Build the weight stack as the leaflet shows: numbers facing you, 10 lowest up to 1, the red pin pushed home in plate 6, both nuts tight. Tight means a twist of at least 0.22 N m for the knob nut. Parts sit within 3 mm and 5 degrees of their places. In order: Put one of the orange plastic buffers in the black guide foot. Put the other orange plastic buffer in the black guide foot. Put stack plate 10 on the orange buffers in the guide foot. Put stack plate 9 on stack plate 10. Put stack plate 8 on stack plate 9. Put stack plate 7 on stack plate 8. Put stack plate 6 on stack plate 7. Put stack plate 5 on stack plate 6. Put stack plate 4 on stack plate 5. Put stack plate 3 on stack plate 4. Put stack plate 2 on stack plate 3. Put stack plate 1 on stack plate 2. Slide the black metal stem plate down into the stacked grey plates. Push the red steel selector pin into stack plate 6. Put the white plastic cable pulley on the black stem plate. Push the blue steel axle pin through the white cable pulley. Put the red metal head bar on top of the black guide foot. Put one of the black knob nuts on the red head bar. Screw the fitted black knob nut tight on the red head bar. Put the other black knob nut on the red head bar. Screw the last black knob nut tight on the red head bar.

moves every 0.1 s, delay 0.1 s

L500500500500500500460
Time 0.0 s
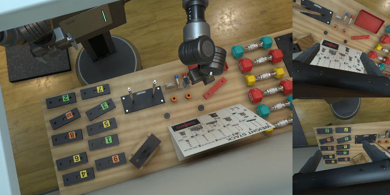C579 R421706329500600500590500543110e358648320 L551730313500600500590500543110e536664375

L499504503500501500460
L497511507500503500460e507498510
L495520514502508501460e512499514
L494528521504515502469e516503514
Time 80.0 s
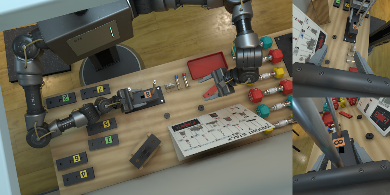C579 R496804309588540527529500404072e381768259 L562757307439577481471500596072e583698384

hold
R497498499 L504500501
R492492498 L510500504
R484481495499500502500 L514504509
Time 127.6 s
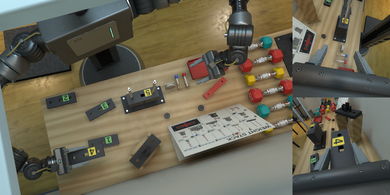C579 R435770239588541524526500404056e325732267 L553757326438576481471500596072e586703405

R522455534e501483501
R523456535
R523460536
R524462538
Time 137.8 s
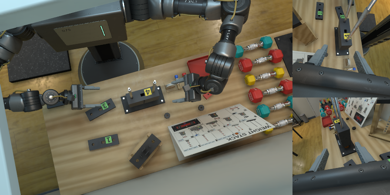C579 R443779304591540508508500400072e317743291 L527757304436577499499500600072e581702370

B493500474
L501500500
R503500500 L503500501
hold
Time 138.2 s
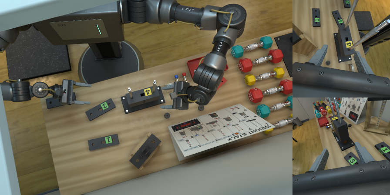C579 R433779306592540499499500400072e307743304 L518757299436577505507500600072e578702360

hold
hold
R500507498500499500500
R502516494500497500500
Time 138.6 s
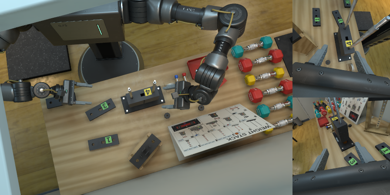C579 R434779306592540500500500400072e308743303 L519757299436576504507500600072e578702361

R504530490500492500500
R505541487500486500500
R505551485500478500500
R504555484500473500500e537512481
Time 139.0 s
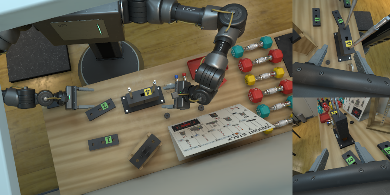C579 R436790303591540510511500401072e311750303 L519757299436576504507500600072e578702361

R504552485500474500500
R503544487500479501500
R502530491500487501500
R501517495499494500500
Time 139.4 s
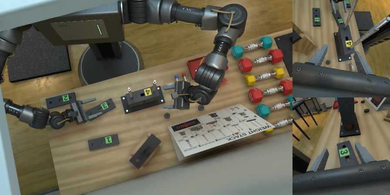C579 R438811296582540541544500410072e327755295 L519757299436577504507500600072e578702361

R500508498499498500500
hold
hold
hold
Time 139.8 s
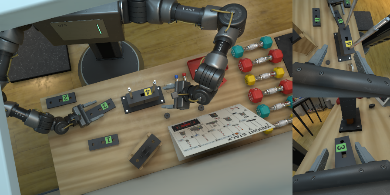C579 R438815295580540545550500413072e331756294 L519757299436577504507500600072e578702361

R500505499
R500511499
R501516500
R501516500
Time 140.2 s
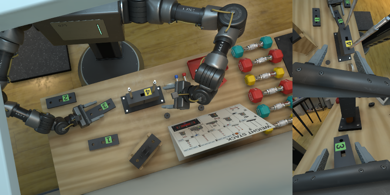C579 R438818295580541545549500413072e332757294 L519757299436576504507500600072e578702361

R501513500
R500508500
R500504500
hold
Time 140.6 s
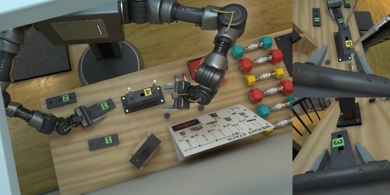C579 R438823295580541545549500413072e334760294 L519757299436576504507500600072e578702361

hold
R499500501500499500460
R499500501500499500460
R500500500500500500460
R500500500500500500460
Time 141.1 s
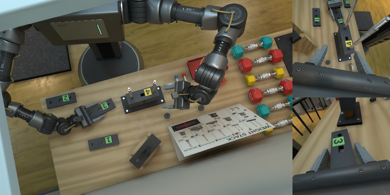C579 R438823295579540546550500413063e334760294 L519757299436576504507500600072e578702361

R500500500500500500490
R500500500500500500490
R500500500500500500490
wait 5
Le502509497
Le503515495
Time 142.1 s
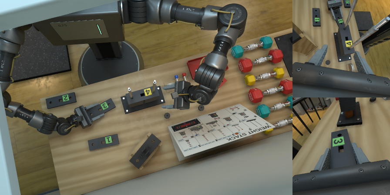C579 R438823295579541545550500413056e334760294 L519757299436577504507500600072e578702361

Le503515495
Le502513495
Le501512495
R500498500 L500500503e502513498
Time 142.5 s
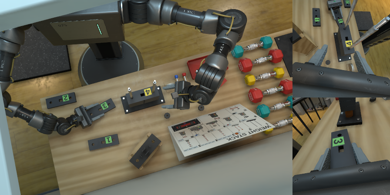C579 R438823295579541545550500413056e334760294 L519757299436576504507500600072e579708359

R500494500 L501500509
R500486500 L502500520500499500500
R501474500 L504499536500497500500
R501461500500501499500 L507499550500494500500
